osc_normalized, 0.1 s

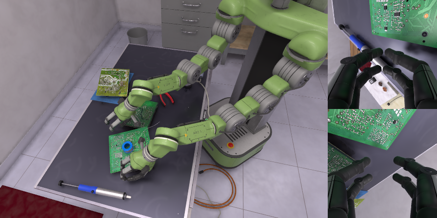R 785 -97 88, 50 -28 -82, 85 31 42, 40, tips 19 -28 147, 18 28 147, -18 28 147, -18 -28 147. L 836 136 65, 61 -19 -77, -71 28 -64, 2, tips 18 11 144, 18 -7 145, -18 -9 145, -18 9 144. Camera 856 473 818, -32 -56 -77, -86 52 -2

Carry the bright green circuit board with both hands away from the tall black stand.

[0.000, 0.000, 0.000, 0.000, 0.000, 0.000, 0.36, 0.000, 0.000, 0.000, 0.000, 0.000, 0.000, 0.000, 0.000, 0.000, 0.000, 0.000, 0.000, 0.000, 0.000, 0.000, 0.000, 0.000, 0.000, 1.00, 0.000, -0.065, -0.044, 0.000, 0.090, -0.069, 0.000, 0.090, -0.068, 0.000, -0.091, -0.074]
